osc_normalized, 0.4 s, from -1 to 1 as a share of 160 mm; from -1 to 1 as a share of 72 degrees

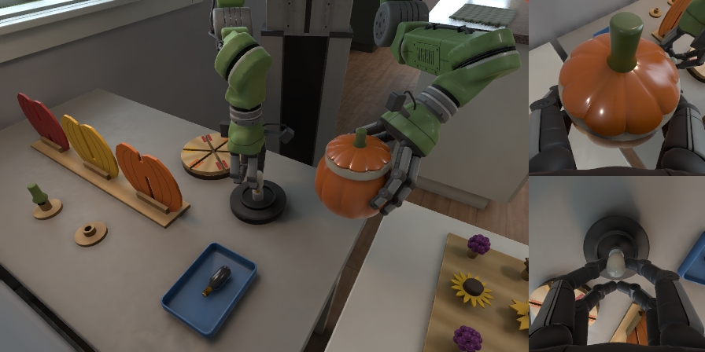R 423 -116 81, 0 0 -100, 99 -12 0, 22, tips 18 -19 147, 18 18 146, -18 6 142, -18 -7 143. L 510 90 172, 29 -63 -72, -90 -43 0, 121, tips 18 69 148, 18 -68 147, -18 -67 147, -18 68 147. Base. Camera 923 -36 528, -75 -7 -66, -9 100 0

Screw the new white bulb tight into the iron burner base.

[0.042, 0.007, -0.003, 0.000, 0.001, 0.289, 0.51, 0.001, -0.040, -0.002, 0.000, 0.031, 0.002, 0.000, 0.058, 0.009, 0.000, -0.056, 0.009, 0.000, 0.000, 0.000, 0.000, 0.000, 0.000, -0.69, 0.000, 0.000, 0.000, 0.000, 0.000, 0.000, 0.000, 0.000, 0.000, 0.000, 0.000, 0.000, 0.000, 0.000, 0.000]
